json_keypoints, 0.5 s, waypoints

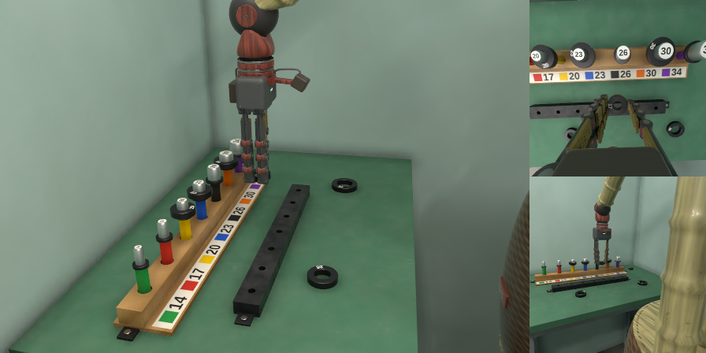R 652 -21 920, 0 -1 -100, 0 -100 1, 39. Camera 419 789 1268, 24 -88 -40, -97 -25 -3
{"arm": {"points": [651.4, -19.6, 1040.0, 651.8, 8.5, 919.6, 651.9, -50.8, 920.4]}}

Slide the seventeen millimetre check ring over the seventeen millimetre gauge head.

{"arm": {"points": [735.0, 163.9, 1076.7, 735.9, 191.0, 956.8, 736.1, 137.4, 956.7]}}
